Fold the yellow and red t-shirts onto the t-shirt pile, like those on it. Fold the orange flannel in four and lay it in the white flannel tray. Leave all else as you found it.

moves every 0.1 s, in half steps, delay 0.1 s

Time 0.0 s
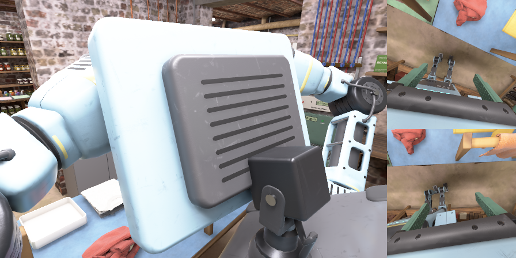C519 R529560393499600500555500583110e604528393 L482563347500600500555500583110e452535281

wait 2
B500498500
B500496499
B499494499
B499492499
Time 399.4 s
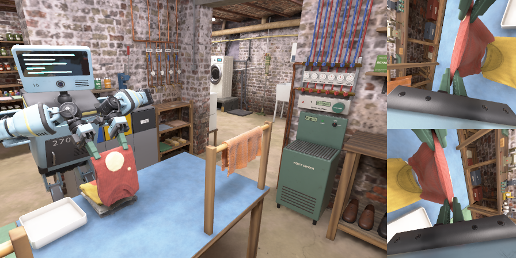C519 R407598443554574461553433447008e305573444 L427597465540574446447567552008e428562569

hold
hold
hold
hold
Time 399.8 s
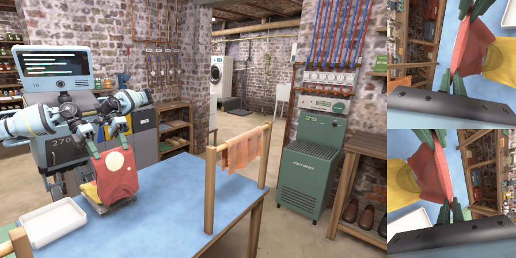C519 R407598443554574461553433447008e305573444 L427597465540574446447567552008e428562569

hold
hold
hold
hold
R499510502498500499500 L499510502498500499500
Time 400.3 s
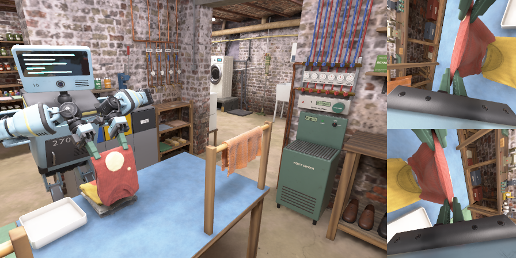C519 R407598443554574461553433447008e305573444 L427597465540574446447567552008e428562569

R498520503497500498500 L496520502497500498500
R491530505495500496500 L491530505495500496500
R481534511497500495500 L483534512497500495500
R474528520495500493500 L474526520495500493500
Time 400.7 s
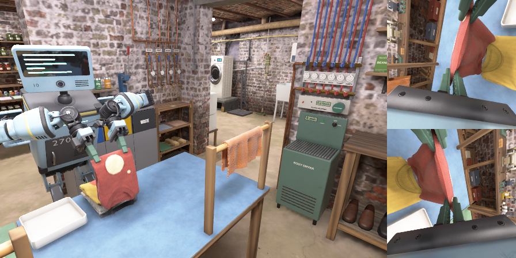C519 R406603444556572459551431449008e304575443 L426602466541572444449569551008e429563570

R470514528495500493500 L470514528494500495500
R467508532495500496500 L468508534495500496500e506494518
R468508534495500496500 L468508534495500496500e503490515
R468508534495500496500 L468508534e503494512
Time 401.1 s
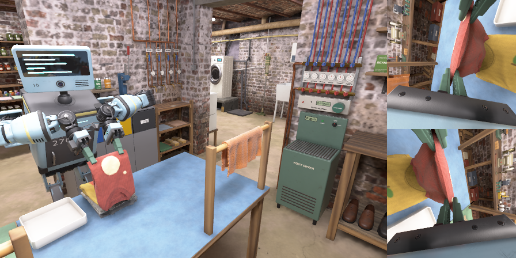C519 R398606451559567456548426452008e298578440 L418606474544567441452574547008e431563574

R468510531497500498500 L468508534498500496500e503496510
R468512531497500498500 L468512531497500495500e502496507
R470516532495500496500 L471516530495500496500
R472520532495500496500 L472522532497500498500
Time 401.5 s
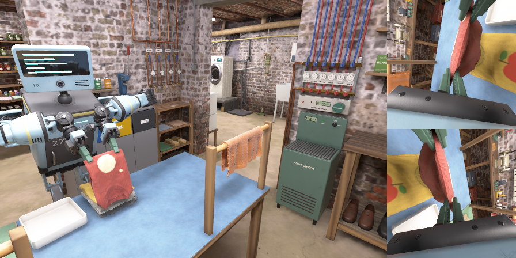C519 R392608458561565454546424454008e296578440 L412608480546565439454576546008e431563575

R475524529497500498500 L474524530497500498500
R473526527498500496500e494504498 L473524527497500498500
R473528527498500496500e497508498 L473526527498500496500
R476526527497500498500 L475528529498500496500e498506493
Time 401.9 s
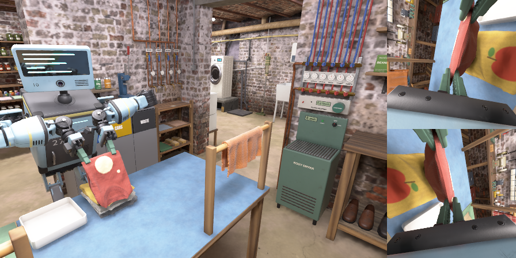C519 R386614464563562453544422456008e294580439 L406613487548562437456578544008e432564576

R476530527497500498500 L476532527497500498500
R479528527497500498500 L479528524497500498500
R477536525498500499500 L479536524500498497500
R480534522497500498500 L480534522
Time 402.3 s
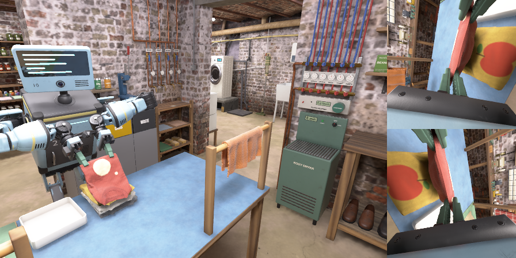C519 R381621471564560451542420458008e296584439 L400621493549559437458580542008e432568573

R480536522 L479538524498500499500
R483538522498500499500 L481538524497500498500
R485538522 L484538520
R485540519498500499500 L485540519498500499500e498524483
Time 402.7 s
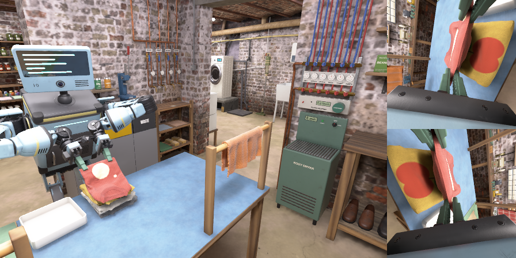C519 R377629475565558451541419459008e297589439 L397628498550558436458581541008e432572571

R485540516 L484542518e496522482
R485542516498500499500e511530506 L486544514e496526479
R488542516e511526506 L489542514e496530482
R493532509e505518504 L493532509e497522488
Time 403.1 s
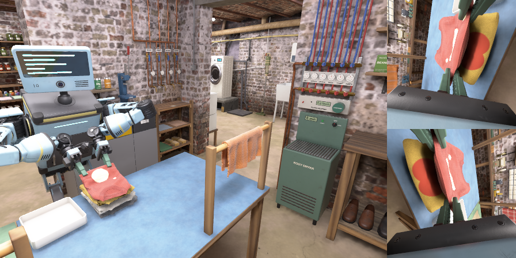C519 R374638479565557450541418460008e300595440 L393637501551557435459582540008e431577567

R495528503e502516501 L495528506
R499514502 L498514503
hold
L500500500
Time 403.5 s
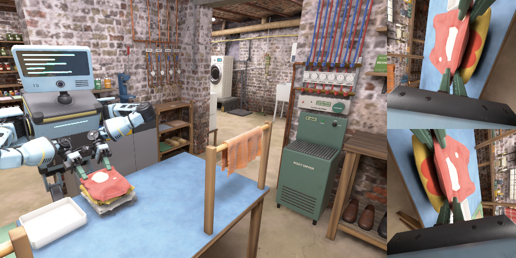C519 R373643480565557450541418460008e301598441 L393642502550557435459582540008e431581565

hold
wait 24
L500500500498500499508
hold
R500500500500500500512 L500500500500500500511
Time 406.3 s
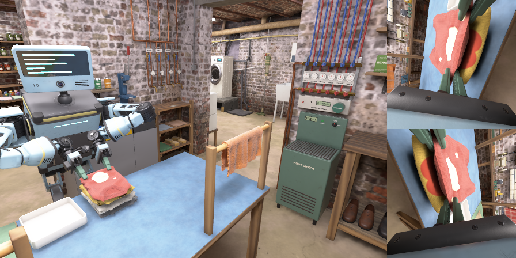C519 R373642480565557450541418460008e301598441 L393642502551557435459582540008e431582565

hold
hold
hold
R500500500500500500506 L500500500500500500507
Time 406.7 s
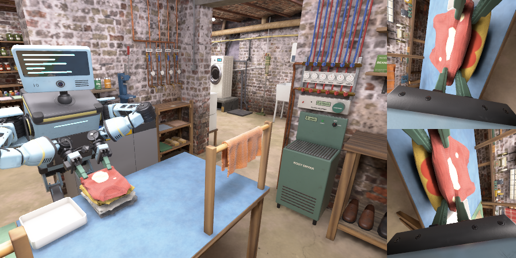C519 R373642480565557450541418460020e301598441 L393642502551557435459582540019e431582565

hold
hold
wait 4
R491498508503500502500 L492496507503500502500
R482494516506500505500 L485494516506500505500
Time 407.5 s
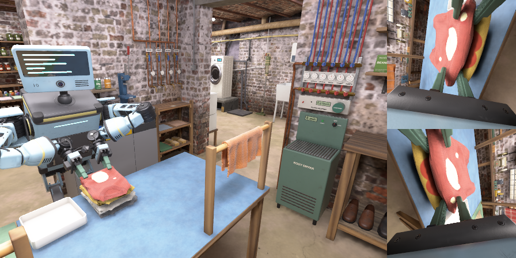C519 R373642480565557450541418460026e301598441 L393642502551557435459582540026e431582565

R477488523510500510500 L477488523510500510500
R474482523515500517500 L473482524515500517500
R479476519518500519500 L481476521518500519500
R486472512519500521504 L490472515521500519503
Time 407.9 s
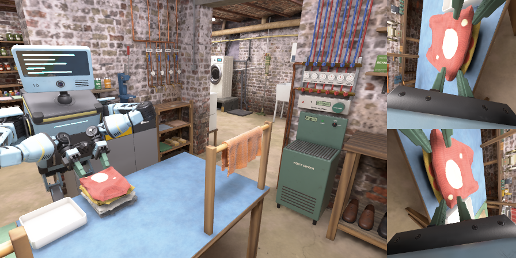C519 R368639485559568456548427452026e301595440 L387639507544568441451573547026e432578568

R490466500519500521500 L500464513521500519500
R489460491518500519506 L507458511518500519500
R489456488516500515500e473462492 L512454507516500518500e512464546
R493456487514500514503 L515456507516500515506e509466543
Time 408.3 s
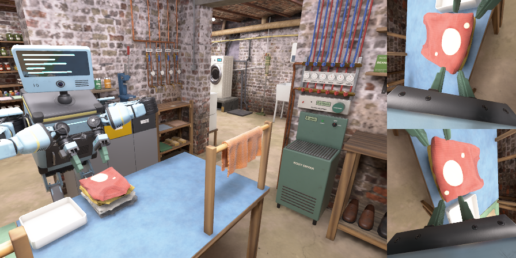C519 R366632485549580466557440444032e297590439 L387632510535580451443560556029e434573574

R501458480514500514500 L520458501513500513500e507478536
R509462476511500512500 L526462493511500512500e506486531
R514464473510500510500 L531462489510500510500e506490528
R515466471508500509504 L533466488508500509504e504490524
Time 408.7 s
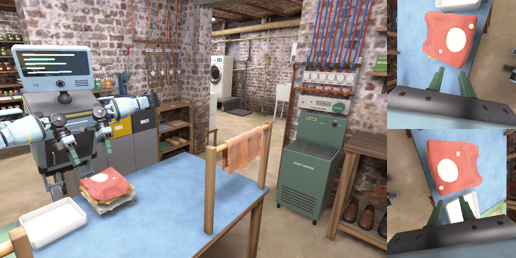C519 R366622480540588475563454438035e292583438 L393621510525588460437546562035e436567584

R518466471507500508500 L534468486507500508500
R519468469507500508500 L534466486507500508500
R519468469507500508500 L535468485508500506500
R519468469505500507504 L535468485506500505504
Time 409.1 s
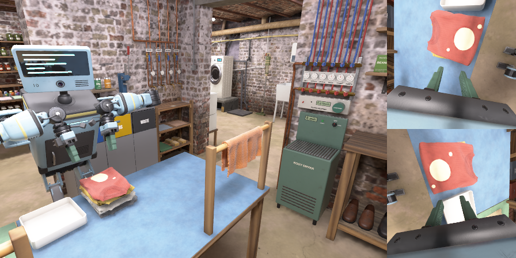C519 R369615475535591480565461435039e291581438 L399615507520591465435539565039e436566587

R519468469506500505500 L535468485506500505500
R519468469506500505500 L534468486506500505500
R515474474503500505500 L527476488503500505500
R511482483502502504500 L519482492502500504500
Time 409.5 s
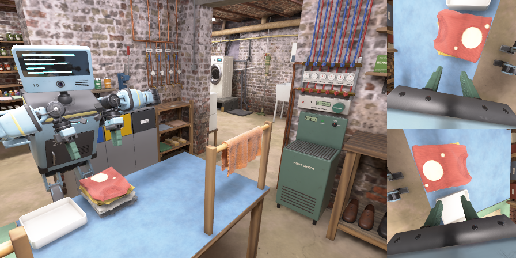C519 R373608468531594485567467434043e293578439 L406608504516594470433533567043e436565587

R506490492 L511490496
R501498498500500500500
R498500499
hold
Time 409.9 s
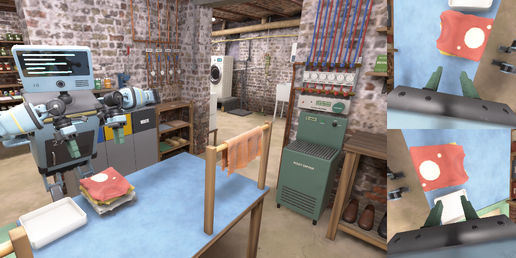C519 R375606465529595486568469433043e294577439 L409605503514595471433531567043e436565587

hold
B501502500
B503505500
B505509500
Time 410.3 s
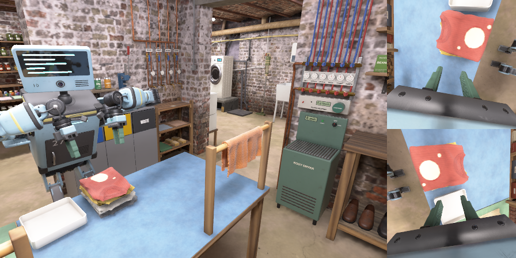C519 R375606465529595486568469433043e294577439 L409605503514595471433531567043e436565587

B507512500
B510515500
B512518500
B513522500
